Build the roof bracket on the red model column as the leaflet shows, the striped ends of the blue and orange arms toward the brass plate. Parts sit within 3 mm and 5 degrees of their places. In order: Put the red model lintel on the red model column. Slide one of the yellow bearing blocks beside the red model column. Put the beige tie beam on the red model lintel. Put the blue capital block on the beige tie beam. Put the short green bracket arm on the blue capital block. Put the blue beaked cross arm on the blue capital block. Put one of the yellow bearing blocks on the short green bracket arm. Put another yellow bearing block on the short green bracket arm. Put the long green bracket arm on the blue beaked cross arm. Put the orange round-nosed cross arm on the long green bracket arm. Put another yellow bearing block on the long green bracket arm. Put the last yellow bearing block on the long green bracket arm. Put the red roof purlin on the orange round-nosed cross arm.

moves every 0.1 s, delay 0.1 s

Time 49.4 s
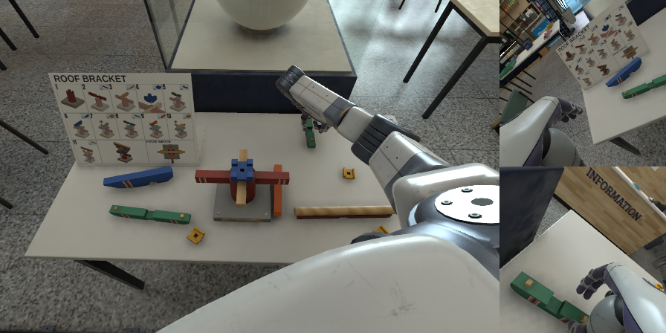C555 R556661404499600500600501497040t515520624i524574625m507574626r490540566l479539560e569598332 L380601272500600500516500401096t515512623i521394624m504394625r487393622l472396602e378553165

R500517500
R500521500500500499500
R499519500
R499514500
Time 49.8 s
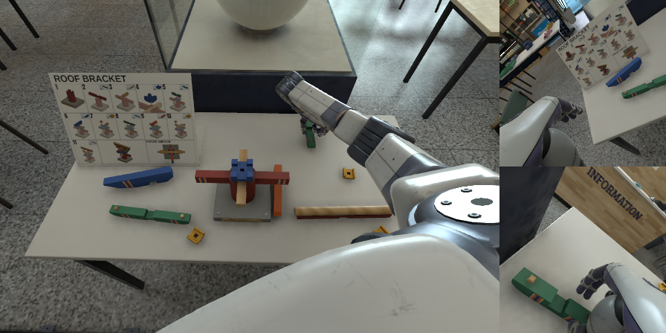C555 R556666404500600500600500497040t515520624i524574625m507574626r490540566l479539560e567600332 L380601272500600500516500401096t515512623i521394624m504394625r487393622l472396602e378553165

R500507500
hold
hold
Rt500505500i500495500m500493499
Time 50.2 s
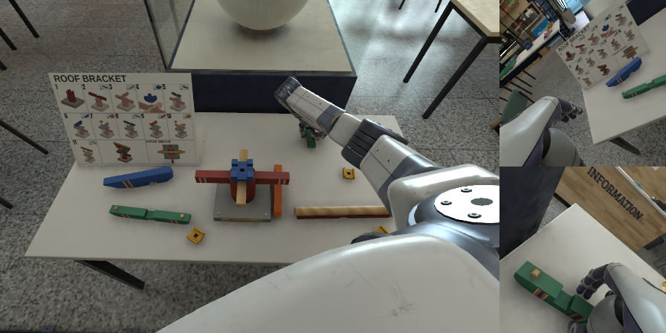C555 R556670404500600500600500497040t515520624i524574625m507574626r490540566l479539560e565601332 L380601272500600500516500401096t515512623i521394624m504394625r487393622l472396602e378553165

Rt500511500i500489500m500488499
Rt500511500i500489500
Rt500503500i500496500m500495500
Rt500499500m499500500
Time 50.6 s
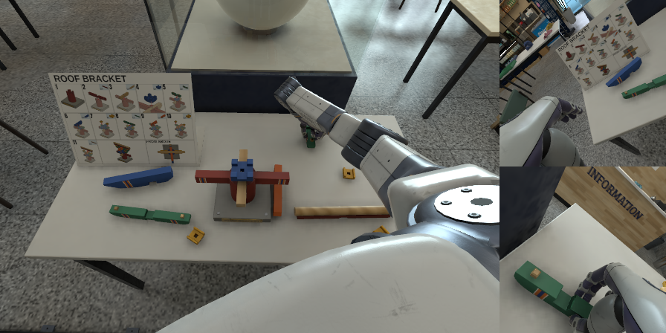C555 R556670404500600500600500497022t515528624i524565625m507564625r490540566l479539560e565601332 L380601272500600500516500401096t515512623i521394624m504394625r487393622l472396602e378553165

Rt501506498i499498499m499497499r500500499l500500499
Rt501515496i499493498m500494497r500500497l501500497
Rt502519494i499491497m500491496
R500499500t501517495r500500497l501500497
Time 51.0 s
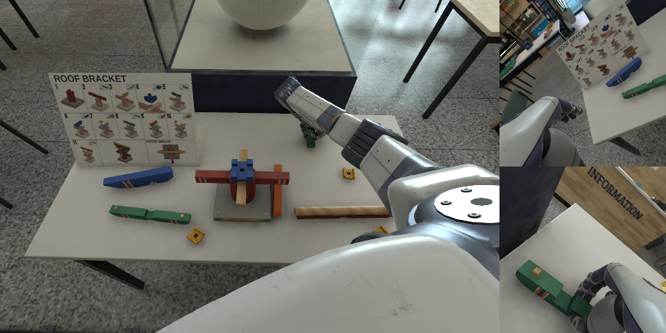C555 R556670404500600500600500497020t515529624i523564625m506564625r490540564l479539558e565601332 L380601272500600500516500401096t515512623i521394624m504394625r487393622l472396602e378553165

R500495500500499500500t501517495i499491498m499491497r500500497l501500497e506496502
R500488500r500500497
R498478498500496500500r500500497l500500498
R496470496501493500500r500500497l500500498
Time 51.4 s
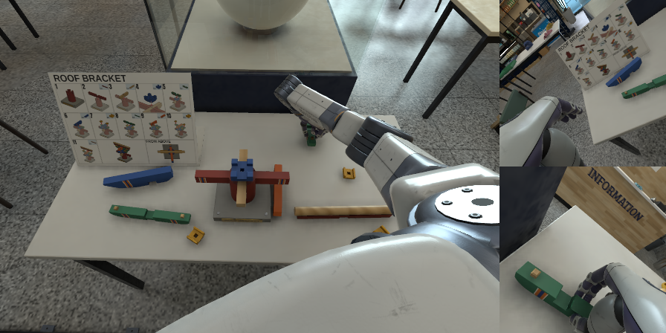C555 R556667404500600500600500499019t515529624i524564625m506563625r490540561l479539555e567599332 L380601272500600500516500401096t515512623i521394624m504394625r487393622l472396602e378553165

R492465491501487500500
R488465486501483500500t501518494r500501497l500501498
R483467480500480501500
R480470476500480501500
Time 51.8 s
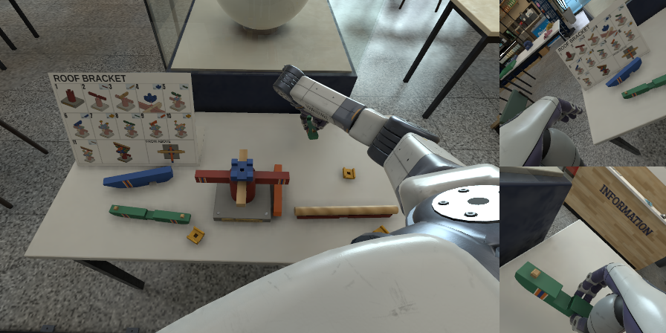C555 R552654400500600502599499517019t515529624i524564625m506563625r490541558l479540552e577597330 L380601272500600500516500401096t515512623i521394624m504394625r487393622l472396602e378553165

R477472474500479500500
R476474473501479500500r499501499l500501499
R475477472501479500500e518490495
R476478473500480501500
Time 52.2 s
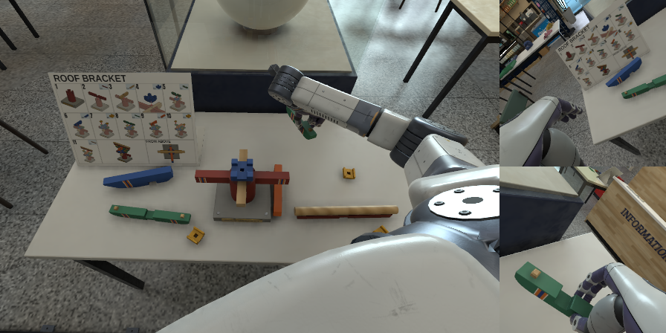C555 R544643390499600503590499544019t515530624i524564625m506563625r490541556l478541551e587595327 L380601272500600500516500401096t515512623i521394624m504394625r487393622l472396602e378553165

R475478472500479501500t501517495r500502499l500501500
R475479471500479501500
R474481471500479501500
R474481471500480501500
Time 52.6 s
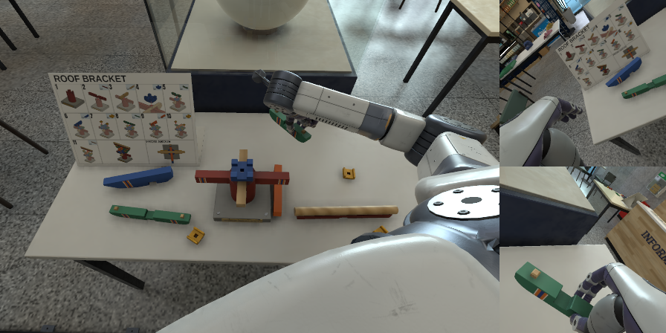C555 R534635378498600503574499567019t515530624i524564625m506563625r490543556l478542551e592592326 L380601272500600500516500401096t515512623i521394624m504394625r487393622l472396602e378553165

R473482470500479501500
R474482470500479501500
R474483470500479501500e501495503
R473483470500479501500e499496504
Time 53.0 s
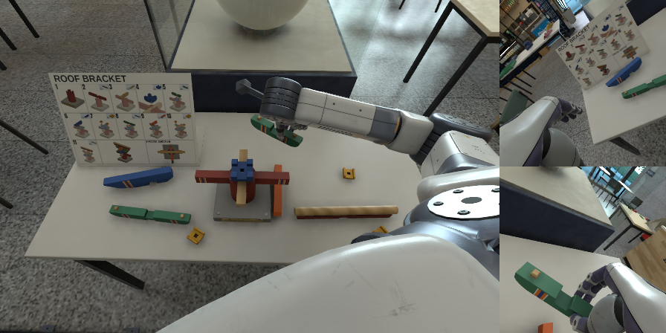C555 R524628367496600503552500585019t515529624i524564625m506563625r490543556l478542551e593591326 L380601272500600500516500401096t515512623i521394624m504394625r487393622l472396602e378553165

R473485470500479501500e496498504
R472486470500479501500e494501504
R472488469500479501500e492502504
R472490469500480501500e490503505
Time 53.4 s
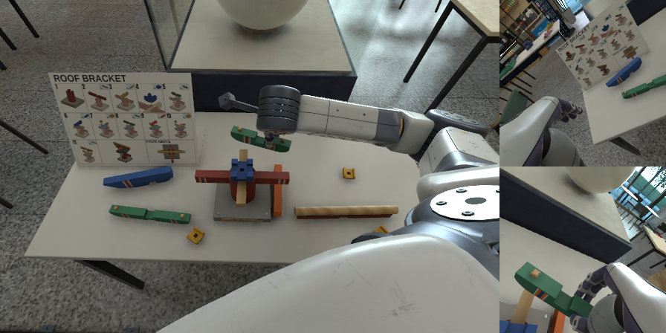C555 R513622355494600502526500596019t515529624i524564625m506563625r490543556l478542551e592589327 L380601272500600500516500401096t515512623i521394624m504394625r487393622l472396602e378553165

R476496472500482501500
R480503477500485501500
R487506486500490501500
R493507493499494501500
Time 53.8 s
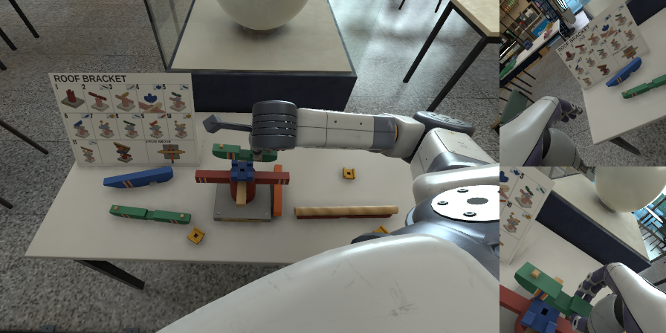C555 R505621344493600501503499600019t515529624i524564625m506563625r490543556l478542551e588591329 L380601272500600500516500401096t515512623i521394624m504394625r487393622l472396602e378553165

R497505497
hold
hold
hold
R501505501501500501500
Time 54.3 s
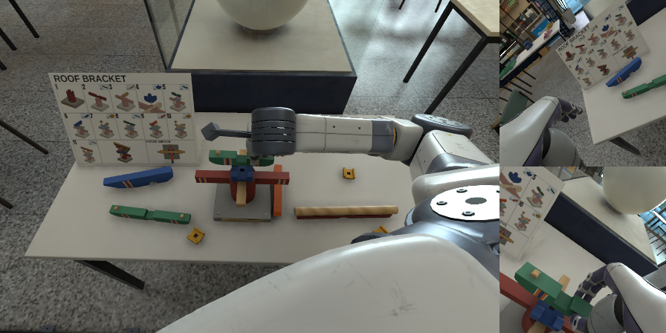C555 R503623343493600500500500600019t515529624i524564625m506563625r490543556l478542551e588592328 L380601272500600500516500401096t515512623i521394624m504394625r487393622l472396602e378553165

R501510501502499501500
R501515501502499502500
R501515500502498502500
R501512500
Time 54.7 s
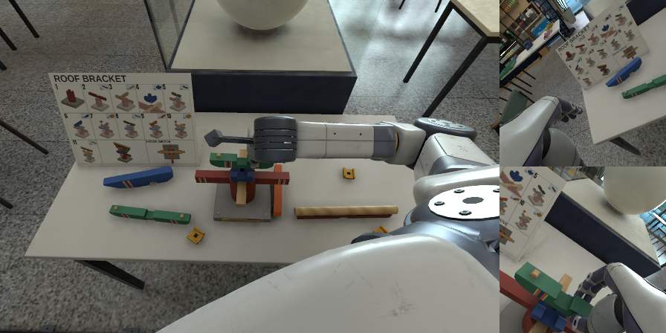C555 R503627343491600502499498600019t515529624i524564625m506563625r490543556l478542551e590593326 L380601272500600500516500401096t515512623i521394624m504394625r487393622l472396602e378553165

R500508500
R499506500500501499500
R499506500500501498500
R499506500500501497500
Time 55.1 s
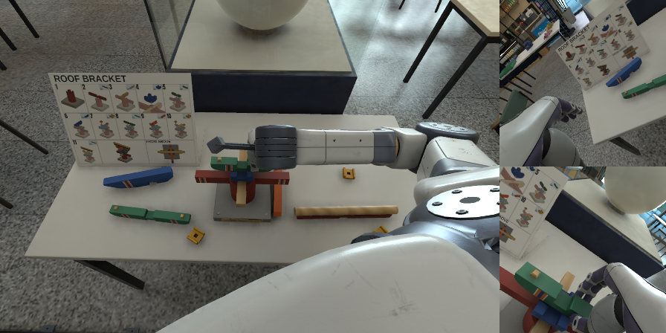C555 R503630343491600502499497600019t515529624i524564625m506563625r490543556l478542551e591594325 L380601272500600500516500401096t515512623i521394624m504394625r487393622l472396602e378553165

R499505500500501497500
R499503500
R499501500500500499500
hold
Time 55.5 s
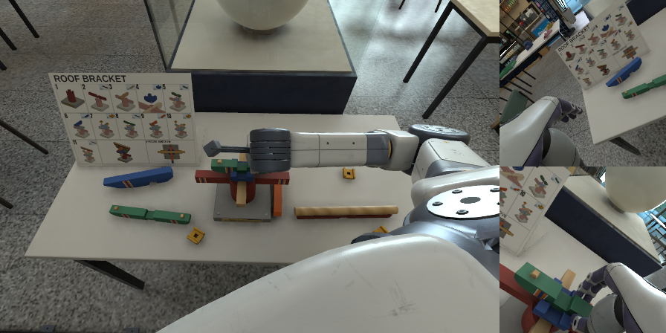C555 R503632343494600503500497600019t515529624i524563625m506563625r490543556l478542551e589596325 L380601272500600500516500401096t515512623i521394624m504394625r487393622l472396602e378553165

R500500500
hold
Rt500509498i499495499m500495499
Rt499500500i500499500m500499500
Rt500498500i500502500m500502500
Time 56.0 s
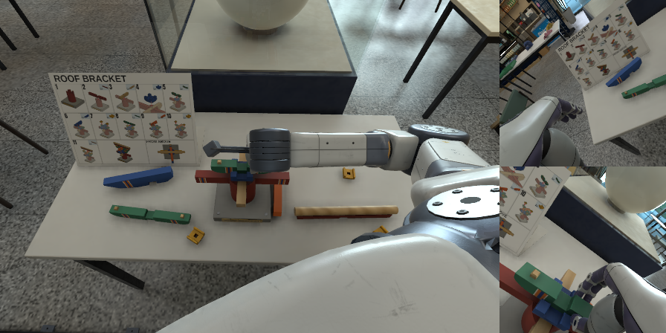C555 R503632343494600503499497600020t515529624i523564625m506563625r490543556l478542551e589596325 L380601272500600500516500401096t515512623i521394624m504394625r487393622l472396602e378553165

Rt500496500i500504500m500504500
Rt500495500i500507500m500507500r500499502l500499501
Rt500495500r500496503l501498505
Rt501497500r500499505l500499503
